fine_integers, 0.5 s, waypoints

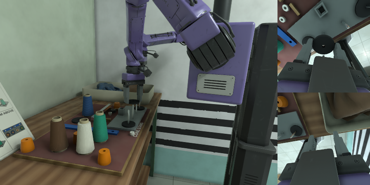R 453 -239 185, 0 0 -100, 17 -99 0, 50. L 377 51 121, 0 0 -100, -57 -82 0, 58. Base. Camera 62 762 341, 37 -90 -23, -92 -38 3
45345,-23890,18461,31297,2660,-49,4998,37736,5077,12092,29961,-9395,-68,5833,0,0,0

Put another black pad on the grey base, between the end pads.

45344,-23897,18453,31297,2660,-49,4998,37896,4918,9596,29956,-9396,-60,5131,2,0,-2
